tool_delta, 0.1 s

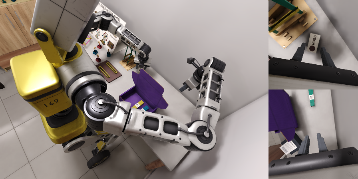R 326 567 403, -14 98 16, 75 0 66, 24. L 133 745 685, 5 97 24, 98 0 -20, 47. Base. Camera 783, 9 83 55, 99 -11 0

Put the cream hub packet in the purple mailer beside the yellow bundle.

R500500500 L496500518500500500500 B500500500
